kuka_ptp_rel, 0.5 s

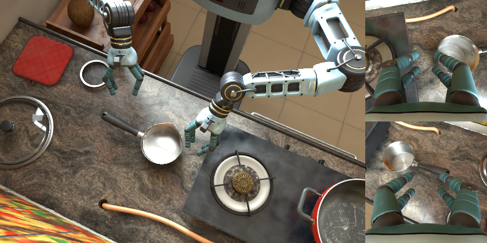R joints 52 53 -39 124 59 -82 121, 527 -168 181, 60 27 -76, 40 -92 -1, 49, tips 18 -33 131, 19 33 131, -19 33 131, -19 -33 131. L joints 105 40 -108 108 59 -59 159, 588 104 141, 65 -13 -75, -20 -98 -1, 25, tips 19 21 131, 19 -21 131, -19 -21 131, -19 21 131. Torso joints 642. Camera 832 128 1041, -31 -10 -94, -41 91 4

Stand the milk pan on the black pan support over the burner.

R: PTP_REL {A1 -8.72, A2 18.51, A3 10.72, A4 0.59, A5 12.09, A6 7.20, A7 -4.40}
R: GRIP(50.3)
L: PTP_REL {A1 -1.68, A2 -6.98, A3 -0.35, A4 -5.44, A5 -1.51, A6 -0.63, A7 3.65}
L: GRIP(25.4)
